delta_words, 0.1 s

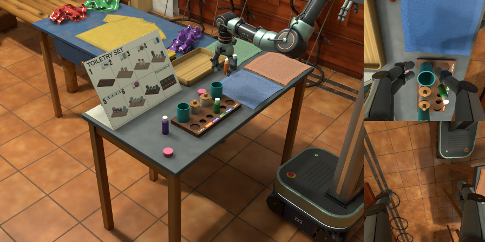R 876 913 2151, 0 100 0, -74 0 -67, 126, tips 0 -75 146, 12 74 147, -12 74 147. L 189 983 1685, 0 100 0, 74 0 -68, 40, tips 0 29 145, 12 -28 147, -12 -28 147. Base. Camera 1117, 0 60 80, 100 -1 0

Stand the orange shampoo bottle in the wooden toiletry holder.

R right 0 L right 8 away 39 open 1t500500500i500500500m500500500 B500500500
